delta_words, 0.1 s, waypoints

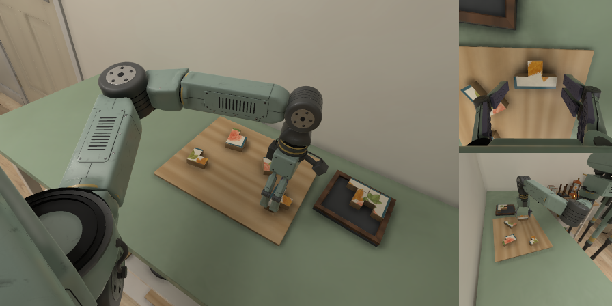R 172 534 450, 0 100 0, -50 0 -86, 96. Base. Camera 581, 6 68 73, 100 -9 0

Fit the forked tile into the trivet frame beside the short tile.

R down 6 tipaway 0 B500500500
